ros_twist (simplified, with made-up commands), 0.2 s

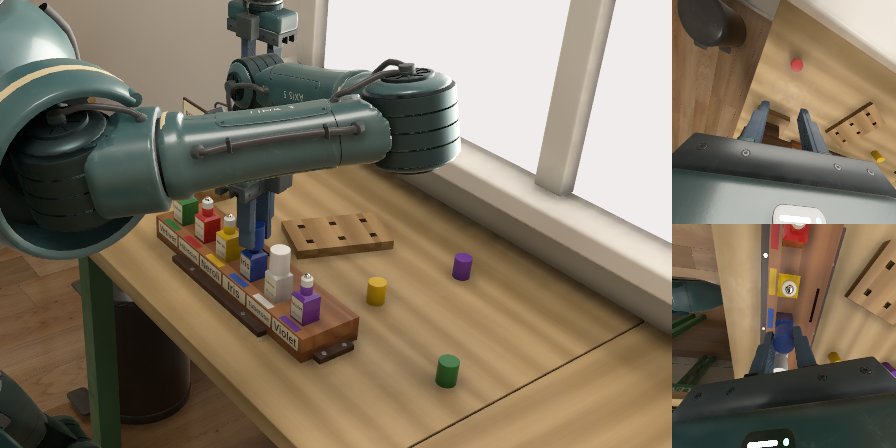R 344 -93 101, 1 0 -100, 94 34 0, 25. L 566 229 167, 0 0 -100, 23 -97 0, 40. Base. Camera -242 -943 699, 57 67 -49, 79 -61 7

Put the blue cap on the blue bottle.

right_twist: {linear: {x: 0.003, y: -0.003, z: -0.002}, angular: {x: 0.03, y: 0.02, z: -2.18}}
right_gripper: {position: 0.001}
left_twist: {linear: {x: 0.000, y: 0.000, z: 0.000}, angular: {x: 0.00, y: 0.00, z: 0.00}}
left_gripper: {position: 0.040}
cmd_vel: {linear: {x: 0.000, y: 0.000}, angular: {z: 0.00}}
